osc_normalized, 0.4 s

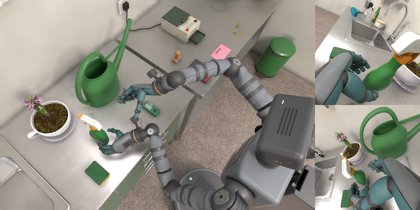R 548 123 260, 0 85 -53, 93 -20 -31, 96, tips 15 -12 123, 21 106 124, 4 106 126, -13 107 122, -28 103 103. L 595 241 83, 87 16 -46, 19 -98 0, 59, tips 15 -9 125, 22 -83 126, 3 -83 126, -13 -83 122, -28 -83 110. Camera 239 379 1037, 26 -39 -89, -78 -62 4

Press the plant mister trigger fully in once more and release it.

[-0.002, 0.000, 0.001, 0.000, 0.000, 0.000, -1.00, 0.000, 0.000, 0.000, 0.000, 0.000, 0.000, 0.000, 0.000, 0.000, 0.000, 0.000, 0.000, 0.000, 0.000, 0.000, -0.328, -0.060, 0.173, 0.000, 0.000, 0.000, -0.87, -0.001, 0.047, 0.000, -0.003, -0.059, 0.001, 0.004, -0.064, 0.001, 0.000, -0.063, 0.001, -0.001, -0.050, -0.020]
